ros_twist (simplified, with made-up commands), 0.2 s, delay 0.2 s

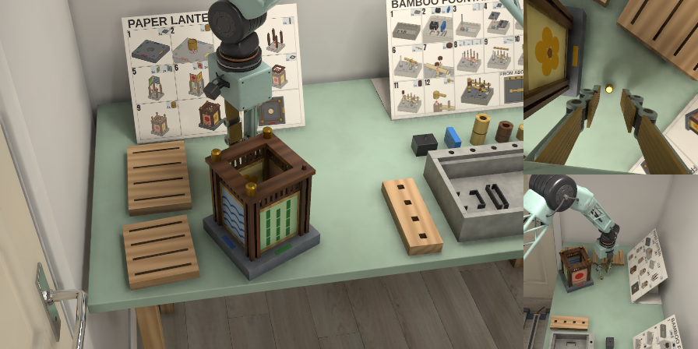R 647 -564 83, 0 1 -100, 43 -90 -1, 41. Base. Camera 774 563 1019, -11 -74 -66, -99 16 -1

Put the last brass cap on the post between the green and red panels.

twist: {linear: {x: 0.000, y: 0.000, z: -0.012}, angular: {x: 0.00, y: 0.00, z: 0.00}}
gripper: {position: 0.041}
cmd_vel: {linear: {x: 0.000, y: 0.000}, angular: {z: 0.00}}
